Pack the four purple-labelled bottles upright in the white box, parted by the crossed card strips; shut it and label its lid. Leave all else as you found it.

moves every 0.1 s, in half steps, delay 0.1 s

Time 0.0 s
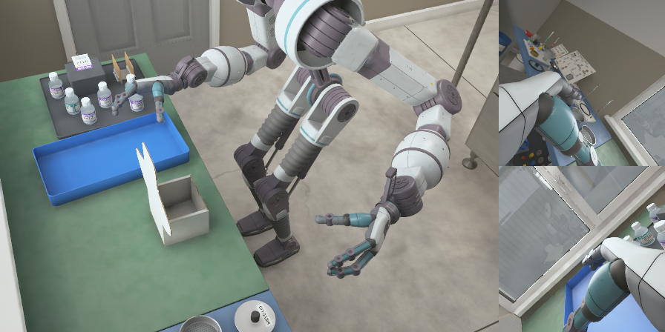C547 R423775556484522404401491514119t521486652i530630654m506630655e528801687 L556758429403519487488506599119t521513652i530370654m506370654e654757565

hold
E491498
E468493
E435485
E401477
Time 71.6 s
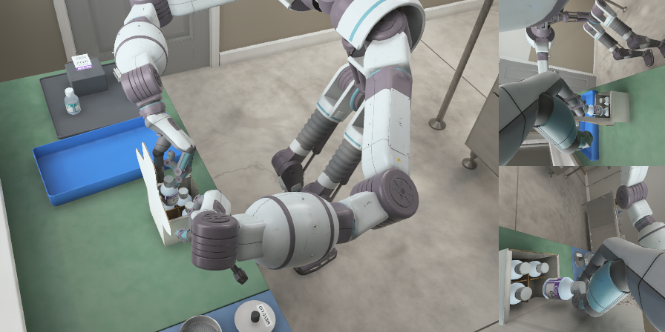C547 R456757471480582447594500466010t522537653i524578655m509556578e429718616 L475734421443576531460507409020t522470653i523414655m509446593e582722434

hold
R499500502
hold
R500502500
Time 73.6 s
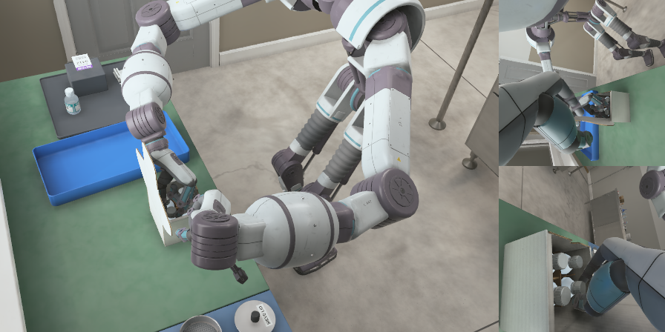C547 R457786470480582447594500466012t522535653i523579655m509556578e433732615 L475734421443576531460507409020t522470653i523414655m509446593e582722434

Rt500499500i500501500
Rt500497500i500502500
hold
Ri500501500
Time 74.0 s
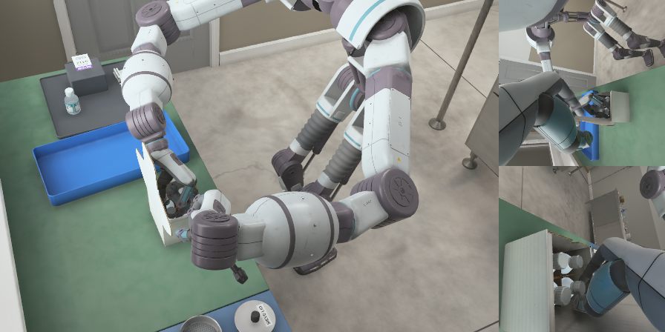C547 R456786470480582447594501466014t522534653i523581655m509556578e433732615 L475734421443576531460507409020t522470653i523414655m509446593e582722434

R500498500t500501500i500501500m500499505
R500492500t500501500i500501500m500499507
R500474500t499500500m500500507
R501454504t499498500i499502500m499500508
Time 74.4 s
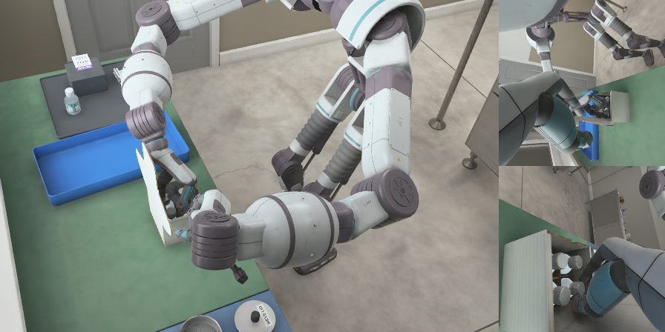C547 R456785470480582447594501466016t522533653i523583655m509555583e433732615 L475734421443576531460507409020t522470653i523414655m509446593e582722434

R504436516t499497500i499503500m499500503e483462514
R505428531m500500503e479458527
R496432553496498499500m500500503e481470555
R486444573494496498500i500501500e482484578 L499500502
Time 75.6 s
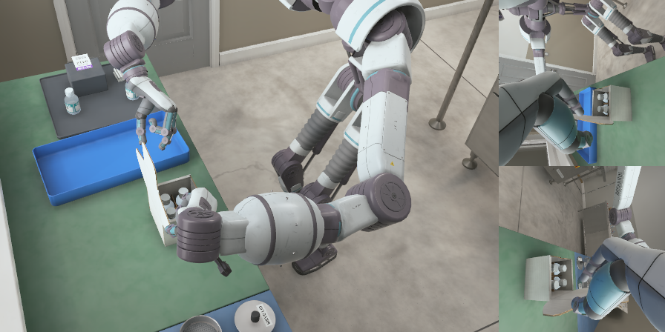C547 R440752504484577439595495470020t521530653i523587655m509554593e427720652 L466745432443576531460507409020t522470653i523414655m509446593e580728436

R454498498 L484522518
R471500493 L490514512
R487498496500500500500
L501502503
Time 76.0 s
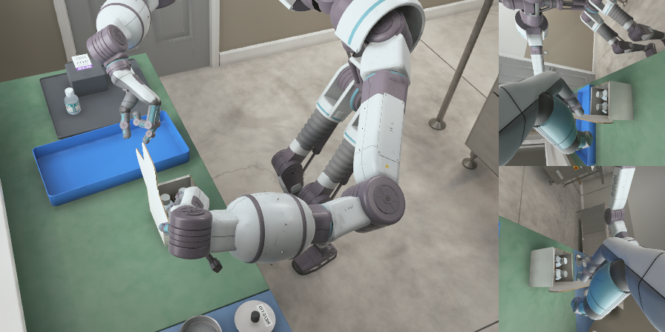C547 R431750506486576437595494471020t521530653i523587655m509554593e427721653 L462750437443576531460507409020t522470653i523414655m509446593e578731437

hold
L500500500
R501504498 L498502499
R504518489e500502494 L495518511
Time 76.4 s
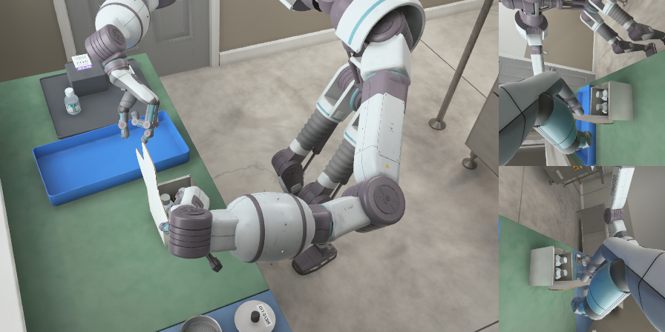C547 R430750506486576437595494471020t521530653i523587655m509554593e427722652 L463750437443576531460507409020t522470653i523414655m509446593e578731437

R508532480t500501500i500497500e502512486 L491532522t500498500i500503500
R511534478t500505500i500494500e503514482 L490538524t500495500i501506500
R510532482e503514484 L490532520i501506500
R507528483t500504500i501494500e502514486 L492532519t499496500i500506500
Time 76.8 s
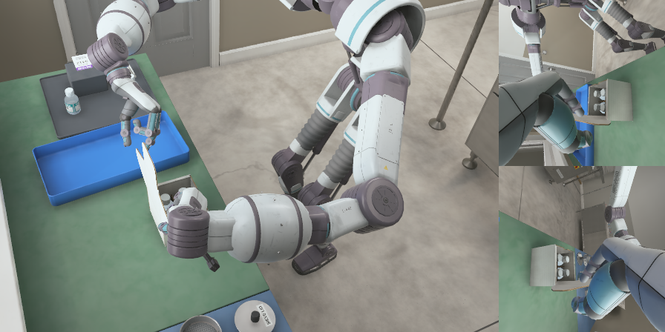C547 R432756502486576437595494471017t521532653i523584655m509554593e428723650 L461756441443576531460507409016t522468653i523417655m509446593e578734439

R507528485t500503500i501494500e502514486 L493528517t499497500i500506500
R505514491t500503500i501494500 L496516511t500497500i500506500
Rt500504500i501494500 Lt500496500i501506500
R504500501t500504500i501494500 Lt500496500i501506500
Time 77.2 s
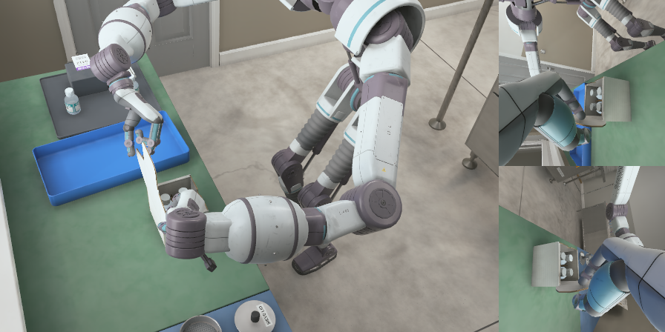C547 R433761499486576437595494471009t521536653i524576655m509554593e428726647 L459762444443576531460507409008t521464653i524424655m509446593e578737440

R504500501t500504500i501494500 L502498501t500496500i501506500
Rt500504500i500494500 L504500501t500496500i501507500
R502500501t500504500i500494500 L504500501t500496500
R504500501500502500500t500503499i500495498 L504500501500498500500t501497499i501505498
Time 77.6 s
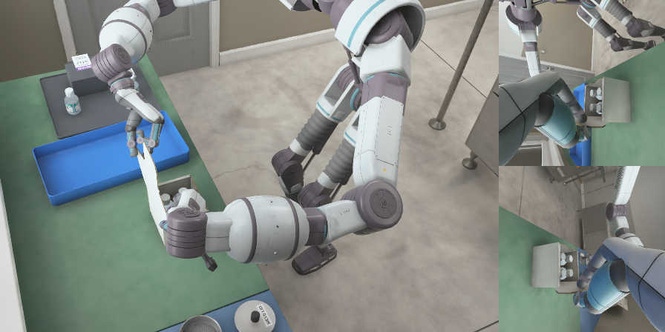C547 R433761500486576437595494471001t521541653i525570656m509554593e428726647 L460762445443576531460507409001t521459653i525431656m509446593e579737440

R506500502t501512496i502488495m500500497 L505500504t501488496i502513494m500500497e511494497
R508500502500504500500t502520493i503481491m500499496 L505500504500498500500t502480493i503520491m500501496
R506500502t503522492i504480491m500499496 L506498502500498500500t503478492i504521491m500500496
Rm500500496 L504502501500498500500m500500496
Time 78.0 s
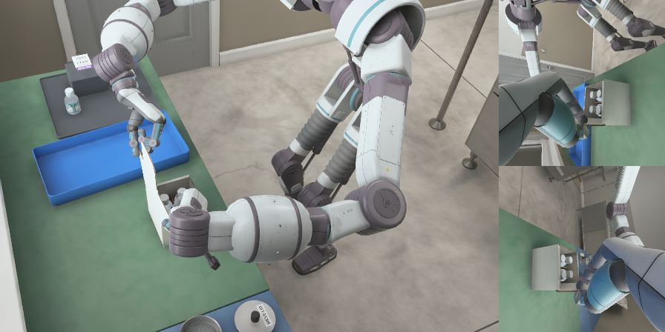C547 R435761500485576437595494469000t521544652i525565654m509554591e428726648 L461761445443576530461507408000t521456652i525436654m509446590e581736439

Rm500500496 L502500501m500500496
Ri499483492m500500496 Lm500500496
R502500501t503519493m500500496 Lm500500496
hold
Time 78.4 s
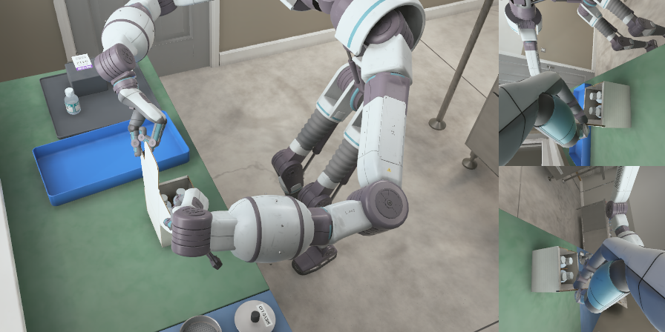C547 R435761500485576437595493469000t521546652i532562653m509554585e428726649 L462762446443576530461507408000t521455652i525437654m509446585e582737439

R506500502500502500500t504520493i496484493m500500496 L503498503500496500500m500500496
R510500503500506500500 L506498506500494500500
R516500503500510500500 L512500510502492501500
R520500502498512499500t505521493i496483492m500501498 L517500514503488499500t504480493m500498498
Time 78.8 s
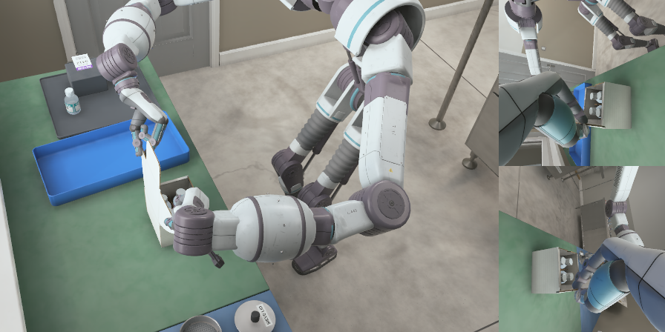C547 R436761501484576438594493467000t522546652i533560653m509554581e428726650 L462762446442576529463507407000t521455652i525437654m509446580e584737439

R525502499499514497500 L517500520503484499500
R530500499499516497500t507521492i498484492m500502499 L516500524504482501500
R531500495497518497500t510522492i502485493e496488511 L515500528504482501500
R532500491495522494500 L514500529506480500500
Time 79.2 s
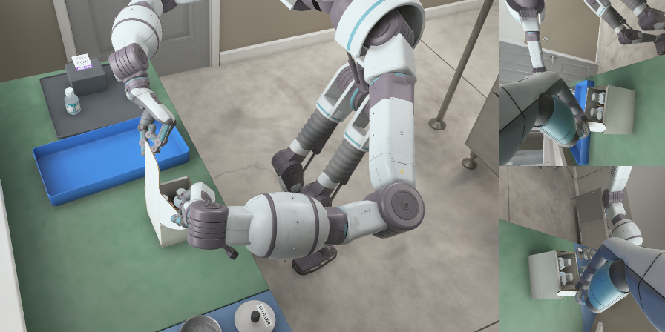C547 R441761501478576439590492457000t519545652i526561653m509555579e428725653 L466762449440576523474509404000t522455652i525438654m509444578e593737439

R531500489495522494500 L510502530508478500500
R529500488495522496500 L508500530508478500500e548494500
R526502485493524496500 L506502529508478500500
R526502483494524494500 L503500530510476501500
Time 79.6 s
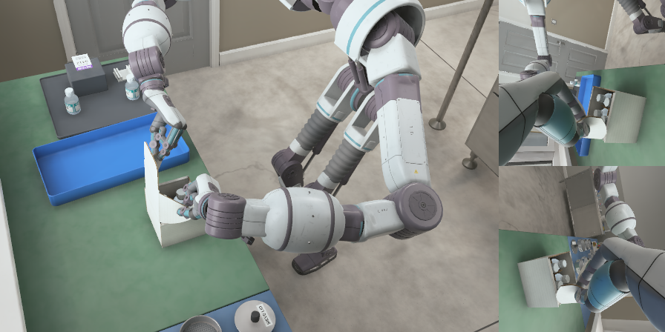C547 R447761499471576442581487443000t520546652i527562654m509556579e428723654 L468762456437576517490513401000t523454652i525437654m509444578e604737439

R525502480494522494500 L499502531510476503500
R521502479491522495500 L497502529510478503500
R517502478489522495500 L494502527510478503500
R513502477491522495500 L492500525509480505500
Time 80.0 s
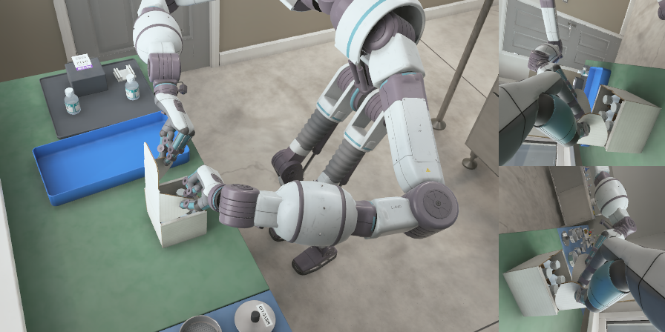C547 R452761495464574443569481431000t521546652i526563654m509556579e429729652 L468762462434574510508520402000t523454652i525437654m509444578e612737440

R510502480491520495500 L492502520509482505500
R510502482490518497500 L493502517509484505500
R504502487492514498500 L493502515507488504500
R503502490494510498500t508520493 L495502511505492504500
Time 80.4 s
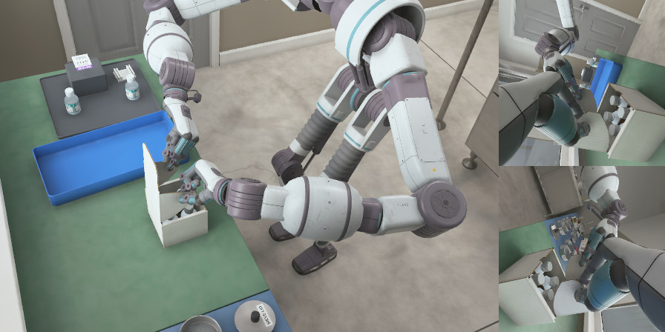C547 R454762491458572445557473422000t522546652i526564654m509556579e434742648 L466762466431572504522526406000t523454652i525436654m509444578e617737441

R500500494
hold
L497500501
hold
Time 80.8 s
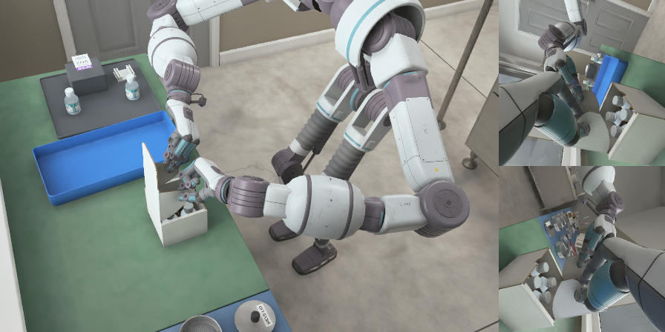C547 R454762489456571445553471420000t522546652i526564654m509556579e436747647 L465762467430571503525528408000t523454652i525436654m509444578e619737441

R500502500 L499502502t500482493
R504506501499498502500 L503506503499502502500
R510510503499498504500 L507510504499502504500
R515516507498500508500 L514516509498502508500e522498505
R518522510495498509500 L518522510495502509500
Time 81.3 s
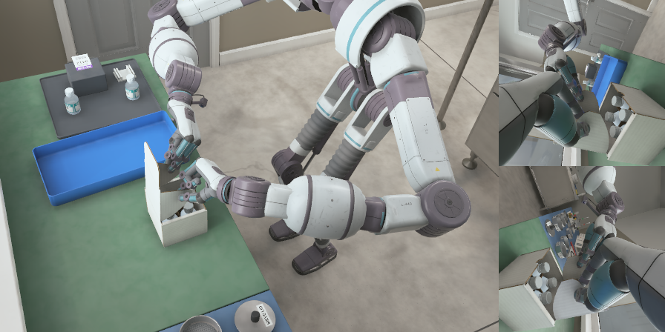C547 R455762490455570445554471421000t522547652i526564654m509556579e437748648 L466763467429570502525528407000t523454651i525436654m509444578e620737441

R517528512495494509500 L520526508495506509500
R514528515497490510500 L519526506495510509500
R507528517498488508500 L516526501496514507500
R503526518498484506500 L516524496496518505500
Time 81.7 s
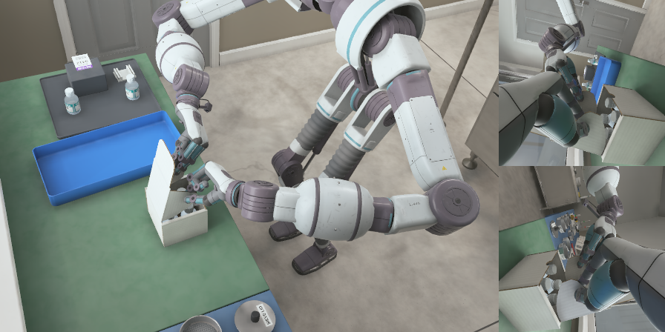C547 R459767492452565441558473423000t522547652i526565655m509556579e440752651 L470767469424565502521526406000t522453651i525436654m509444578e625738443

R502524515500482506500 L512524495496518505500
R500524513500484506500t509518493i503480491 L509522497496516505500
R501524509501490504500 L509522499497510503500t502484495i504521491
R500518506499496504500 L506520500497506501500
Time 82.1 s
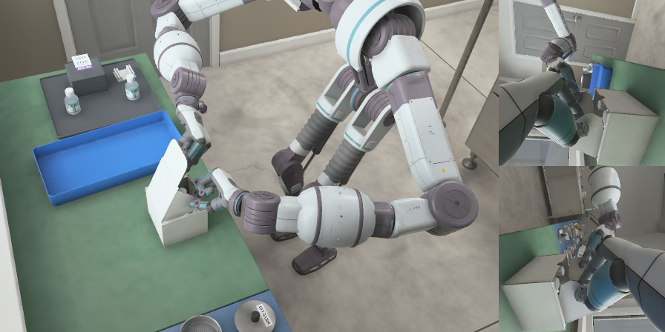C547 R460771496456561435568475431000t522548652i525565655m509556579e438747657 L473771468422562508509524403000t521453651i525435654m509444578e626742445

R501516503 L504516501497504501500
R500512500 L501512503
R498508499502500501500 L500508500500502500500
L498506499
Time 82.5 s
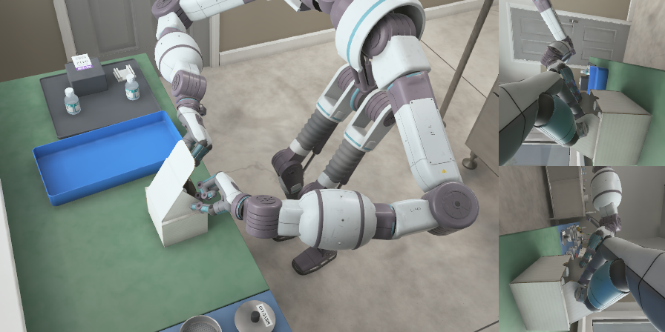C547 R461773497455560434569476432000t522548651i525565655m509556579e439748658 L474774469421560508507522403000t520453651i525435655m509444578e627743446

hold
hold
Rt504509497i501490496 L497504501501498498500t503488496i503517493
Rt499500500i500499500 L497502501501494498500t503492498i502513495e505490497
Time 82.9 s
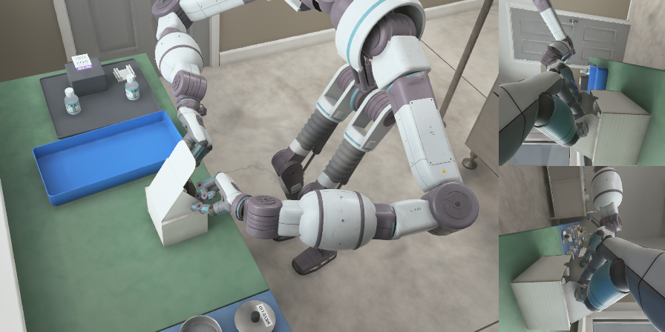C547 R461774497455560434569477432000t523548651i525565655m509556579e439749658 L474774468420560508507522403000t520453651i525435655m509444578e627743446

Rt500499500i500501500 L499502502500494500500t503494499i502511496e508488496
L499502502500494500500t503496499i502509497
Rt501499500i500500499 L499504502501492498500t502497499i501508497
Rt501499500 L500502500500492500500i501507498
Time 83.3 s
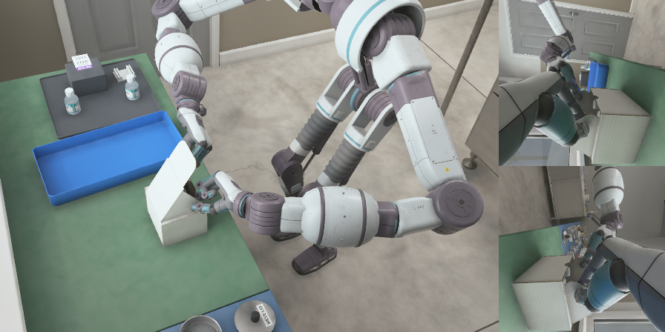C547 R461774497455560434569477432000t522546652i525568655m509556579e439749658 L474774469420560503513522403000t521454652i525435655m509444578e629741445

Rt501495500i500505500m500500501 L500502500500492500500t502498500i501506498
R504500501t500489501i499513500m500501504 L500502500500492500500i501505498
R520494508t499486501i498514500m500498508 Lt502498500
R536490518498500499500t499496501i499504500m500496507
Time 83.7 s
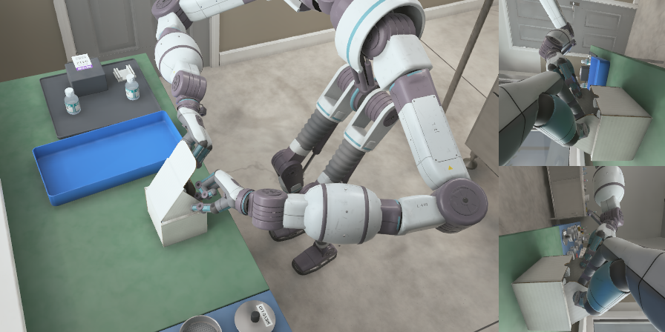C547 R461774497455560434569477432008t522538652i524576654m509556582e439749658 L474774469420560498519522404000t521455652i525435655m509444578e631739445

R535486523497504495500t499498501i499502501m500499507 Lm500500501
R523482526497508491500t500496500i500504500m500500506 L500500500t501499500
R509478526493514483500t500493500i499507500m500501504 L500500500i500505499
R496474526491520476500t500495500m500500503
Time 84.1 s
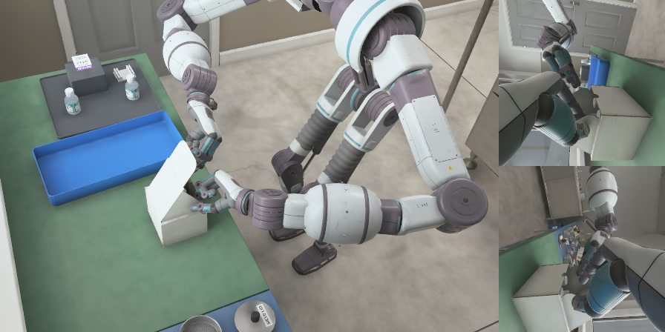C547 R468770502456561434565472430016t521532653i523582655m509554591e442754662 L474774469420560498519522404000t522455652i525435654m509444579e631739445

R488472526489524474500t500499500 Lt502497500i501505499m500501501
R486470525489524474500 Li501506498
R489470522489524474500 Lt501495499
R490470518489526474500e545548510
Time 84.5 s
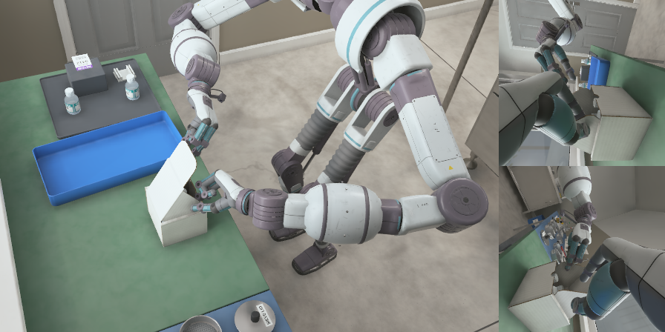C547 R466764508458565437545455423020t521529653i523586655m509554593e451764668 L474774469420560498519522404000t522456653i525436655m509445580e632739445

R492468512489526474500e547550498
R494464506489524476500e546554485
R496462501489524476500
R494462498489524474500
